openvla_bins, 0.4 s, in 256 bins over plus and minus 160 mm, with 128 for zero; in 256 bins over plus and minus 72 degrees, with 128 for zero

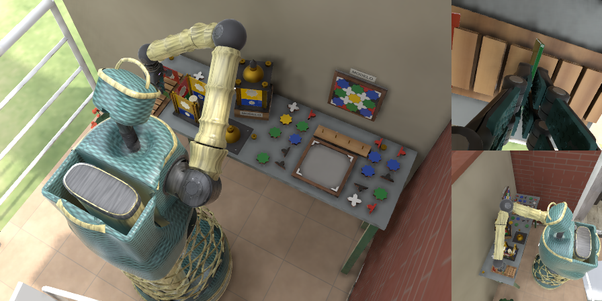R -308 -287 2052, 6 49 87, -49 77 -40, 3. Base. Camera 1678, -6 -49 -87

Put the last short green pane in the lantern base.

127 122 117 128 128 128 0 128 128 128
